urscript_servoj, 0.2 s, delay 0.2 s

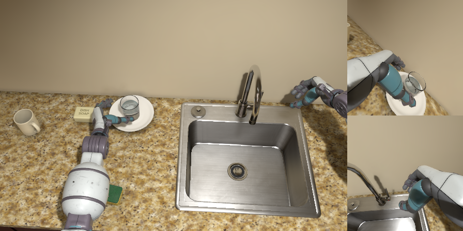R joints -6 71 71 103 66 -79 67, 560 -785 215, 49 28 -83, 45 -89 -4, 41, tips 21 27 153, 30 88 155, 6 88 154. L joints 115 0 -84 44 77 -22 76, 1045 -291 94, 11 -86 -49, -99 -13 0, 111, tips 21 8 153, 30 -123 155, 6 -123 154. Torso joints 362. Camera 272 66 1202, 44 -37 -81, -66 -75 -1
servoj([-0.0969, 1.2421, 1.2437, 1.7915, 1.1606, -1.3789, 1.1613]) # right
rq_move(168) # right
set_thumb([0.021, 0.027, 0.153]) # right
set_index([0.030, 0.088, 0.155]) # right
set_middle([0.006, 0.088, 0.154]) # right
servoj([2.0107, -0.0015, -1.4739, 0.7633, 1.3509, -0.3853, 1.3193]) # left
rq_move(18) # left
set_thumb([0.021, 0.008, 0.153]) # left
set_index([0.030, -0.123, 0.155]) # left
set_middle([0.006, -0.123, 0.154]) # left
set_torso([0.362])

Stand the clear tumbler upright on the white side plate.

servoj([-0.0976, 1.2434, 1.2414, 1.7900, 1.1606, -1.3767, 1.1617]) # right
servoj([2.0721, 0.1579, -1.4891, 0.9542, 1.3669, -0.4329, 1.3710]) # left
set_index([0.030, -0.122, 0.155]) # left
